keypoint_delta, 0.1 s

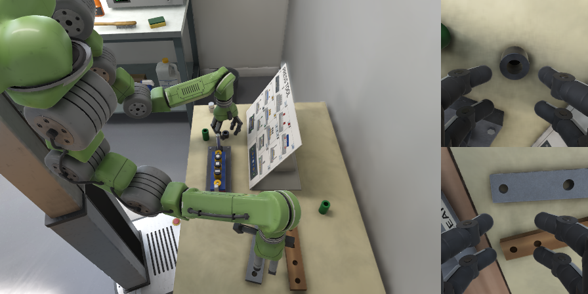R 84 778 265, 0 100 0, 27 0 96, 37, tips 18 -27 147, 18 26 147, -18 26 147, -18 -26 146. L -18 884 809, 3 100 -8, 91 0 41, 41, tips 19 29 147, 18 -29 146, -18 -28 147, -18 28 146. Base. Camera 927, -4 77 64, 100 5 0

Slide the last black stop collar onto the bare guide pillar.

R500500500501500504499500496t500500500i500500500m500500500r500500500 L499515500506499502497499499t500500500i500500500m500500500r500500500 B500500500
